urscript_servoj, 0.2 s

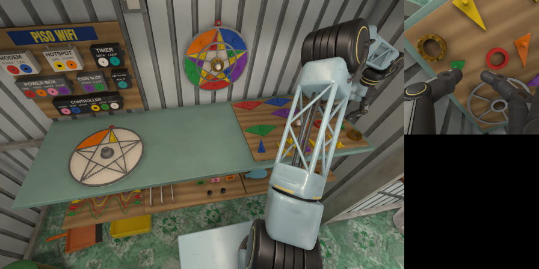R joints 27 49 -42 75 33 69 -129, 559 -615 99, -1 2 -100, 55 83 1, 30, tips 0 -28 176, 30 122 159, 0 26 178, -30 122 159. Torso joints 335. Base. Camera 18 187 724, 65 -12 -75, -19 -98 0
servoj([0.4774, 0.8573, -0.7357, 1.3165, 0.5817, 1.2044, -2.2429])
rq_move(204)
set_thumb([0.000, -0.028, 0.176])
set_index([0.030, 0.122, 0.159])
set_middle([0.000, 0.026, 0.178])
set_ring([-0.030, 0.122, 0.159])
set_torso([0.335])
set_base([0.000, 0.000, 0.0000])

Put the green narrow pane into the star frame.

servoj([0.4756, 0.8826, -0.7678, 1.2977, 0.6144, 1.2105, -2.2637])
rq_move(203)
set_index([0.030, 0.125, 0.157])
set_ring([-0.030, 0.125, 0.157])
set_base([0.000, 0.000, 0.0001])
